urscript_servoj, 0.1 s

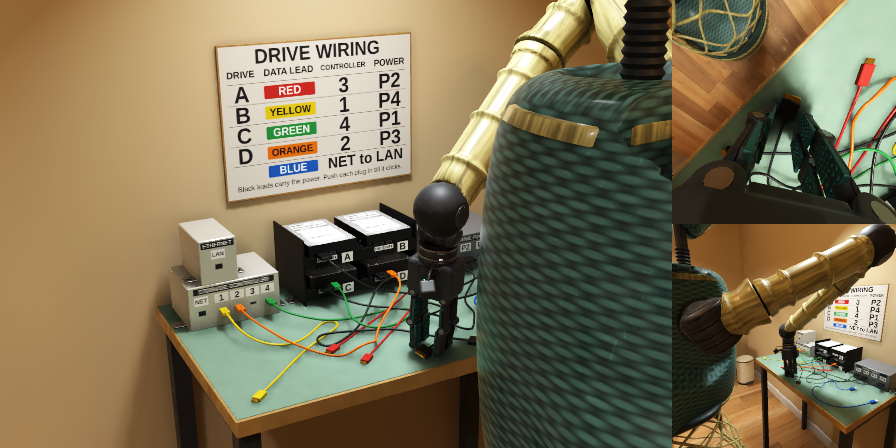R joints 121 27 44 138 -100 -51 -9, 484 -70 26, 11 -1 -99, 90 42 10, 31. Torso joints 595. Base. Camera -493 692 619, 82 -49 -30, -52 -85 -3
servoj([2.1201, 0.4641, 0.7639, 2.4138, -1.7471, -0.8973, -0.1504])
rq_move(184)
set_torso([0.595])
set_base([0.000, 0.000, 0.0000])

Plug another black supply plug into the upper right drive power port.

servoj([2.1172, 0.4849, 0.7528, 2.4722, -1.9409, -0.9033, -0.0029])
set_base([0.000, 0.000, -0.0001])
